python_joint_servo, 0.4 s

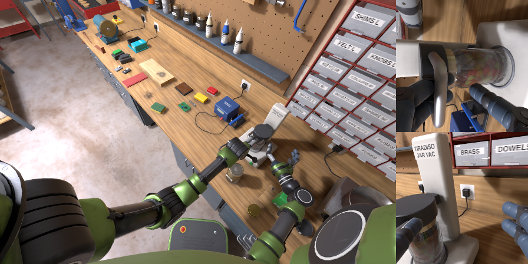R joints 42 -21 109 85 -66 5, 491 -376 219, 95 -27 -14, -28 -96 0, 96, tips 0 -57 145, 12 56 147, -12 56 147. L joints -46 17 81 -1 -72 2, 545 -253 171, 66 -63 -42, -30 29 -91, 18, tips 0 18 145, 12 -18 147, -12 -18 146. Torso joints 826. Camera 103 3 919, 55 4 -84, 8 -100 0
right.servo_j([0.737, -0.371, 1.894, 1.477, -1.156, 0.082])
right.gripper.move(0.096)
right.move_thumb(0.000, -0.057, 0.145)
right.move_index(0.012, 0.056, 0.147)
right.move_middle(-0.012, 0.056, 0.147)
left.servo_j([-0.805, 0.291, 1.416, -0.017, -1.262, 0.042])
left.gripper.move(0.018)
left.move_thumb(0.000, 0.018, 0.145)
left.move_index(0.012, -0.018, 0.147)
left.move_middle(-0.012, -0.018, 0.146)
torso.move(0.826)

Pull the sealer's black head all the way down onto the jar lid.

right.servo_j([0.738, -0.372, 1.895, 1.477, -1.157, 0.083])
left.servo_j([-0.806, 0.288, 1.443, -0.018, -1.289, 0.042])
left.gripper.move(0.052)
left.move_thumb(0.000, 0.034, 0.145)
left.move_index(0.012, -0.035, 0.145)
left.move_middle(-0.012, -0.035, 0.145)
